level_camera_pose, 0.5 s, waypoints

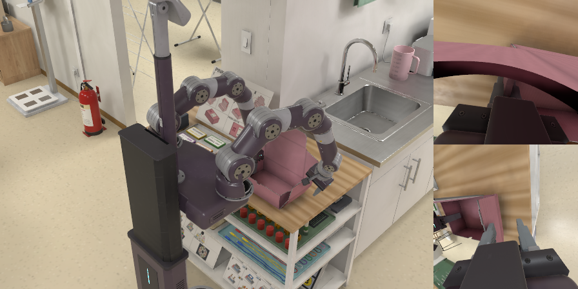R 371 1272 1539, -19 89 41, 65 42 -63, 47. L 146 1360 1776, 0 100 1, 68 0 -74, 13. Base. Camera 1393, -1 57 82, 100 1 0
R593818635481589541565542437047 L537840694500600501568500426013 B500500500

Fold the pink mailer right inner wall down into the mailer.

R582817648482596519565526429068 L536841694500600500567500426006
